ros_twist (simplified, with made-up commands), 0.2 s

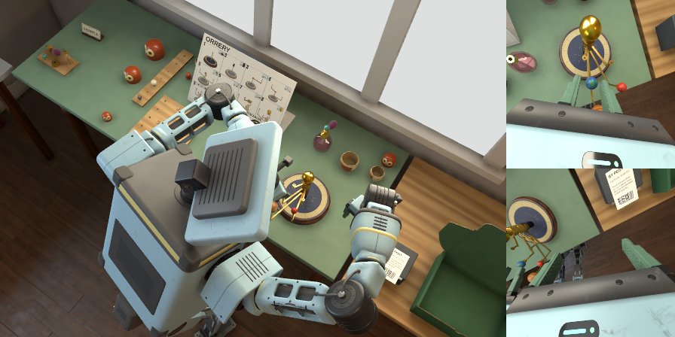R 447 -340 302, -1 0 -100, 0 -100 0, 110. L 389 -68 216, 44 -12 -89, -27 -96 0, 36. Base. Camera -150 -503 1635, 32 35 -88, 76 -65 2

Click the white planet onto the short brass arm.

right_twist: {linear: {x: 0.000, y: 0.000, z: 0.000}, angular: {x: 0.00, y: 0.00, z: 0.00}}
right_gripper: {position: 0.110}
left_twist: {linear: {x: -0.003, y: 0.153, z: 0.062}, angular: {x: 0.02, y: 0.07, z: -0.13}}
left_gripper: {position: 0.036}
cmd_vel: {linear: {x: 0.000, y: 0.000}, angular: {z: 0.00}}
